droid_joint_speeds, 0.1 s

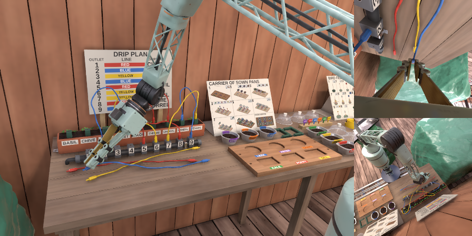R joints 68 61 96 74 49 31, 568 -687 80, 69 21 -69, -28 96 0, 11. Torso joints 266. Base. Camera 593 164 602, -35 -85 -38, -93 36 6

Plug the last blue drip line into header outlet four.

[-0.14, -0.13, -0.23, -1.08, -0.22, 0.70, 1.00, 0.000, 0.000, 0.000, 0.00]
